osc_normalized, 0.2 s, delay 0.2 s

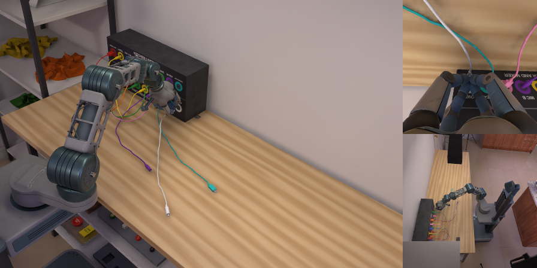R 688 -3 80, 48 1 -88, 61 72 34, 4, tips 0 -14 158, 12 0 159, 0 9 157, -8 0 157. Base. Camera -324 -940 1026, 63 48 -62, 64 -77 5

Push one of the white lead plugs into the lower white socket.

[0.003, 0.001, 0.004, 0.000, 0.000, 0.000, 1.00, 0.000, 0.000, 0.000, 0.006, 0.000, 0.000, 0.000, 0.000, 0.000, 0.000, 0.000, 0.000, 0.000, 0.000, 0.000]
